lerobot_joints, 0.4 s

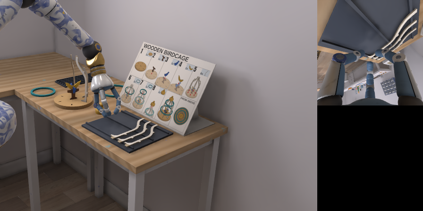R joints -29 54 -29 92 -12 45 87, 565 -51 872, 0 -53 -85, 36 -79 49, 30, tips 0 -23 146, 20 11 146, -20 11 147. Torso joints 566. Base. Camera -170 -1206 1478, 60 70 -38, 78 -63 6
{"j1.pos": -29.1, "j2.pos": 53.8, "j3.pos": -29.0, "j4.pos": 91.6, "j5.pos": -11.5, "j6.pos": 44.8, "j7.pos": 87.1, "grip.pos": 21, "thumb_x.pos": 0.0, "thumb_y.pos": -23.1, "thumb_z.pos": 146.3, "index_x.pos": 20.3, "index_y.pos": 11.3, "index_z.pos": 146.4, "middle_x.pos": -19.9, "middle_y.pos": 11.3, "middle_z.pos": 146.5, "t1.pos": 565.8, "forward.pos": 0.0, "left.pos": 0.0, "turn_left.pos": 0.0}

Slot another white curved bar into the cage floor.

{"j1.pos": 3.5, "j2.pos": 47.7, "j3.pos": -11.5, "j4.pos": 89.3, "j5.pos": 7.5, "j6.pos": 44.3, "j7.pos": 62.6, "grip.pos": 21, "thumb_x.pos": 0.0, "thumb_y.pos": -23.1, "thumb_z.pos": 146.3, "index_x.pos": 19.5, "index_y.pos": 11.4, "index_z.pos": 146.1, "middle_x.pos": -19.7, "middle_y.pos": 11.4, "middle_z.pos": 146.5, "t1.pos": 565.7, "forward.pos": -0.2, "left.pos": 0.0, "turn_left.pos": 0.0}
